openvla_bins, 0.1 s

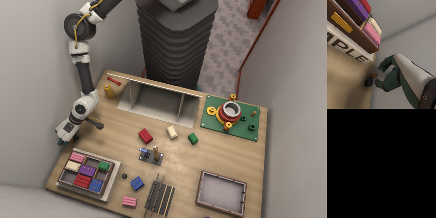R -449 138 930, -39 35 85, -50 70 -51, 31, tips 15 24 124, 23 70 125, 6 70 125, -10 40 66, -22 39 60. Base. Camera 953, -1 -44 -90

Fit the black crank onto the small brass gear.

128 130 131 128 128 128 71 128 131 128 128 128 128 128 127 128 128 128 128 128 128 128 128 128 128
